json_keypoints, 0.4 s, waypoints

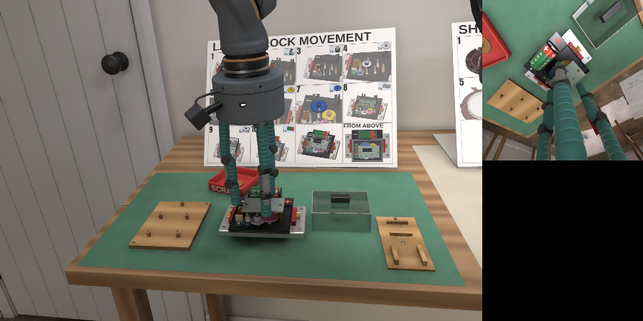R 458 -328 864, 1 0 -100, -100 -1 -1, 55. Base. Camera 354 198 1168, 21 -89 -41, -98 -19 -9
{"arm": {"points": [456.9, -327.8, 983.9, 495.0, -328.1, 864.1, 420.1, -328.5, 863.7]}, "base": [0.0, 0.0, 0.000]}

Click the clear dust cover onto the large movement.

{"arm": {"points": [445.7, -330.9, 1005.2, 482.8, -330.7, 885.2, 407.9, -331.9, 885.3]}}
